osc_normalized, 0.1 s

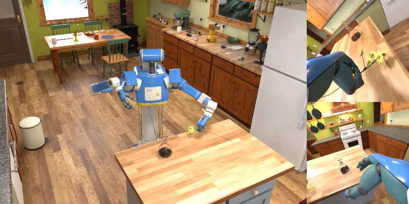R 568 -225 300, 13 76 -64, 95 -28 -14, 75, tips 15 2 125, 21 92 125, 4 92 125. L 665 296 57, 0 0 -100, -67 74 0, 0, tips 18 -38 106, 19 -51 108, 7 -44 67. Base. Camera 2363 -346 1276, -87 14 -47, 15 99 0

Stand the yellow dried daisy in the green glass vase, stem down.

[0.000, 0.000, 0.000, 0.000, 0.000, 0.000, -0.56, 0.000, 0.000, 0.000, 0.000, 0.000, 0.000, 0.000, 0.000, 0.000, 0.001, 0.001, 0.054, 0.000, 0.000, 0.000, 0.99, 0.000, 0.000, 0.000, 0.000, 0.000, 0.000, 0.000, 0.000, 0.000, 0.000, 0.000, 0.000]
